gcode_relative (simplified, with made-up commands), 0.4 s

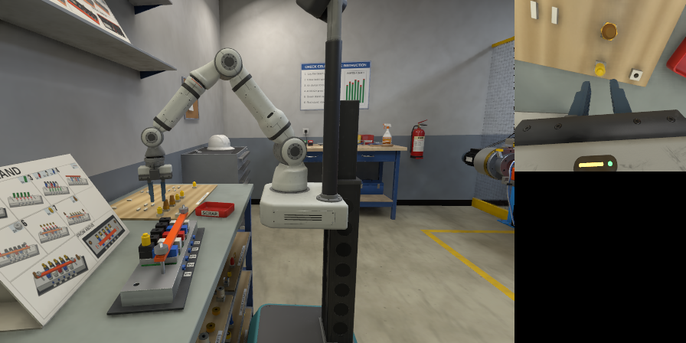R 545 176 82, 0 1 -100, -94 -33 0, 28. Base. Camera 89 1102 347, 9 -98 -18, -100 -9 -2

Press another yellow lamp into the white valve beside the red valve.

G91 G1 X3.0 Y-9.4 Z-1.6
